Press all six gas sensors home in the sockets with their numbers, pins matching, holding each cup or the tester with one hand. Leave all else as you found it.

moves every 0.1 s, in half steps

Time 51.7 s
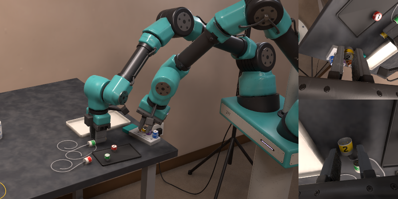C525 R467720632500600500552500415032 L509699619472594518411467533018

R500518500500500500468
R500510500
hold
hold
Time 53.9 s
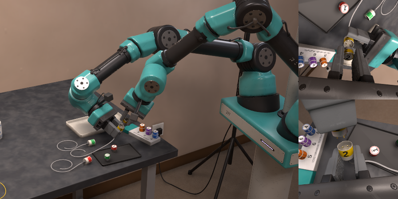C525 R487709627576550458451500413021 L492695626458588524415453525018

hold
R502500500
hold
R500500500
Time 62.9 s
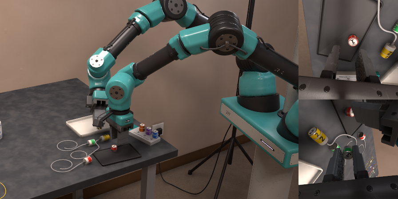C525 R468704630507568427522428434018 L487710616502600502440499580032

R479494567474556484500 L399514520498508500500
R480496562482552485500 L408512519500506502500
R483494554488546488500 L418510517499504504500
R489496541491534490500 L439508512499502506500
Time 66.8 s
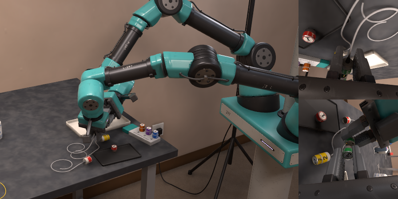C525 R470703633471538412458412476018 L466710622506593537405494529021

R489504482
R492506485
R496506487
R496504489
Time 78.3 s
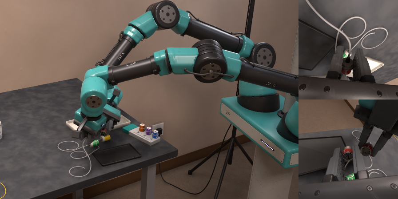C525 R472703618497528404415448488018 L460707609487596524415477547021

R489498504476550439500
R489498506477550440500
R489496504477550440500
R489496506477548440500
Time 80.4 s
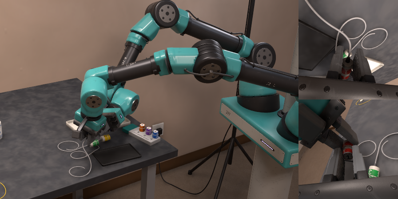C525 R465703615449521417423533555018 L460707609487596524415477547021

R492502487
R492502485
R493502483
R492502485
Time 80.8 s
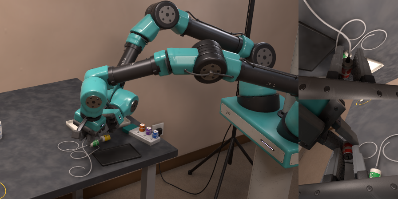C525 R464703614449522417424533555018 L459707608487596523415477547021

R494502487
R494502489
hold
R500500502
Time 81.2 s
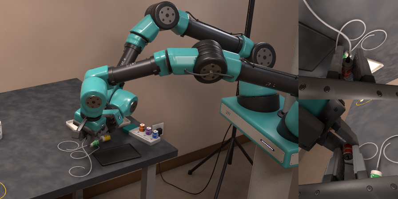C525 R463703613449522417424533555018 L459707608487596523415477547021

R504498511
R503498509
hold
hold
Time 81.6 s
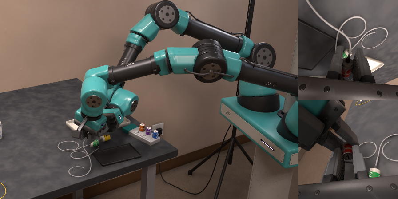C525 R464703614449522417424533555018 L460707609487596524415477547021

R500500500500500500510
R500500500500500500505
hold
hold
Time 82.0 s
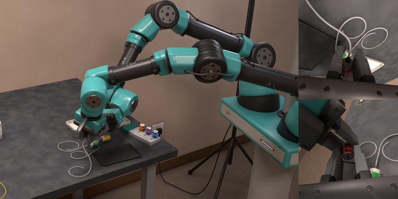C525 R464703614449522417424533555023 L460707609487596524415477547021

R508496513
R517492529 L500502498498500500500
R522486554 L499508484492506499500
R525482573 L497518467483514495500
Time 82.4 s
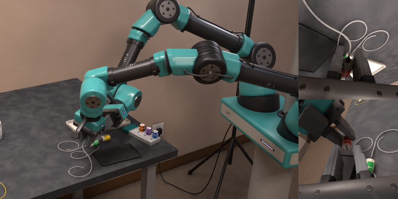C525 R467701621449522417424533556023 L460708608488597522415478549021

R525476593 L495530444471524493500
R528474604500498500526 L493540432463530492500
R525474597 L494544440469524493500
R521478581 L496542461479514494500
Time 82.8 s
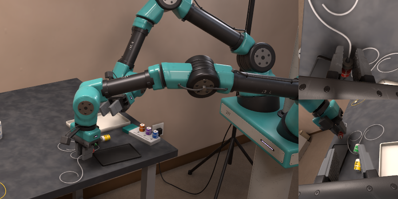C525 R473695644449522417423533555041 L458716594496600500426497567021

R515484559500500500500 L499538480488506496500
R508492538 L499530496496502499511
R505496519 L498518500
hold
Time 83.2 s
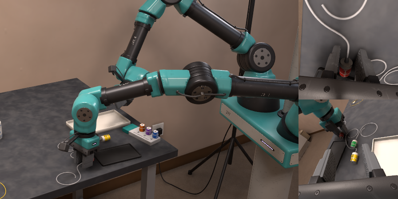C525 R475693651449522417424533555049 L458722593497600497427500569032

hold
hold
hold
L500496500
L500484500
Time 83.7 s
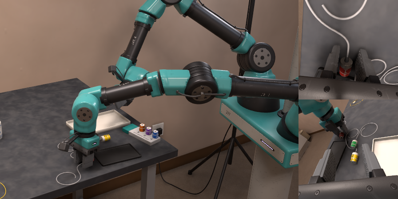C525 R475694651449522417424533555049 L458721593497600497427500569032

L502468498
L507448493
L517434485500500498500
L535422469
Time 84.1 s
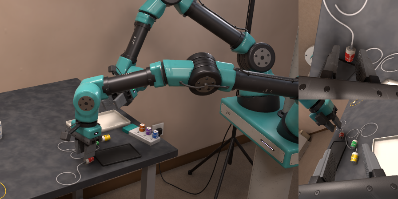C525 R475694651449522417423533555049 L460711591497600497427500569032

L550422455500502498518
L550430455
L540444464500500500500
L529458472
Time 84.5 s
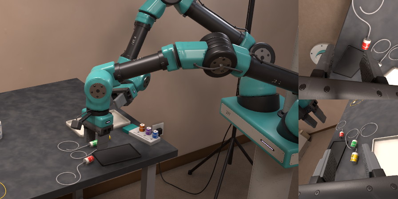C525 R475694651449522417423533555049 L470695582497600497428500569050

L519472481500498502500
L510488491
L502496498500500500500
hold
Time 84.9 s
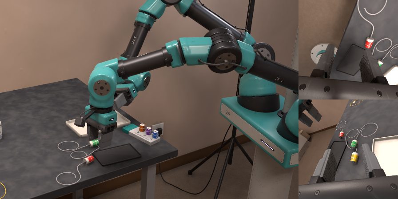C525 R475693651449522417423533555049 L472693580497600497427500569050

hold
hold
hold
hold
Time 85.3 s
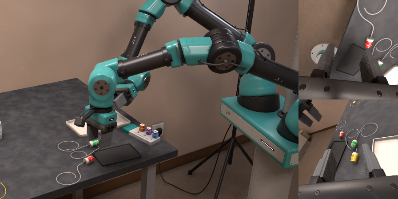C525 R475694651449522417424533555049 L472693580497600497427500569050

hold
hold
hold
hold
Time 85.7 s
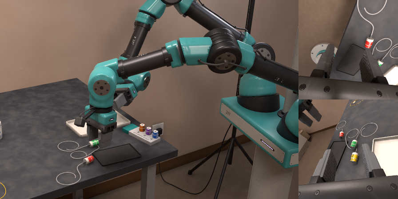C525 R475694651449522417424533555049 L472693580497600497427500569050

done
